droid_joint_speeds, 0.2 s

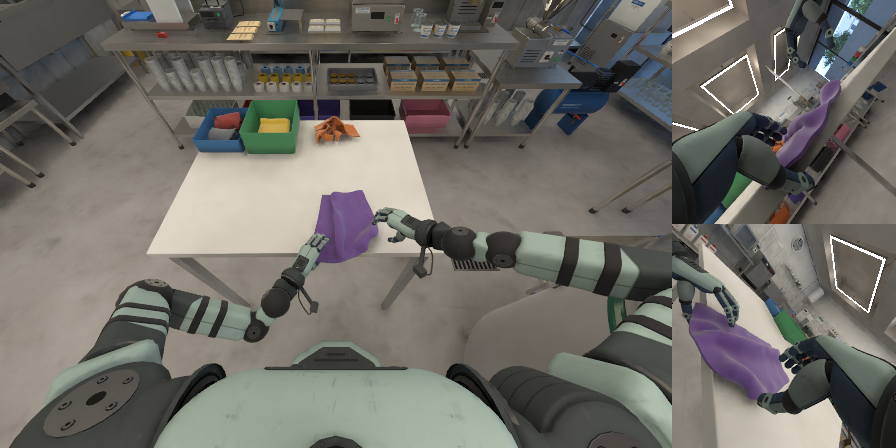R joints 106 67 47 130 -1 17 -96, 453 -131 886, 30 30 -90, 64 64 43, 50, tips 12 8 104, 17 71 105, 3 71 105, -11 71 102. L joints 48 39 60 116 -71 24 -145, 436 42 799, 65 -36 -67, -59 31 -74, 65, tips 13 -1 105, 17 -79 106, 4 -77 105, -10 -78 102. Torso joints 688. Base. Head 0 56. Camera 125 -1 1409, 56 0 -83, 0 -100 0

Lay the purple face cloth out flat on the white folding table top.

[0.00, 0.00, 0.00, 0.00, 0.00, 0.00, 0.00, 0.38, 0.000, 0.000, 0.000, 0.000, 0.000, 0.000, 0.000, 0.000, 0.000, 0.000, 0.000, 0.000, 0.02, 0.04, -0.01, 0.08, -0.01, 0.00, -0.04, 0.29, 0.001, -0.012, 0.000, 0.000, 0.009, 0.000, 0.000, 0.014, 0.000, 0.000, 0.015, 0.000, 0.000, 0.000, 0.000, 0.00, 0.00, 0.00]
